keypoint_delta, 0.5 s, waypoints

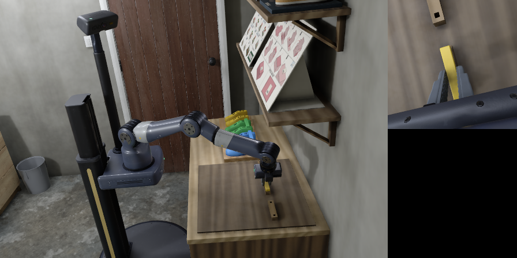R 225 963 1300, 1 93 38, 100 0 -2, 18. Base. Camera 1005, -5 45 89, 99 10 0

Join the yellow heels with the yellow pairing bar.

R500483501517502498483502498 B500500500
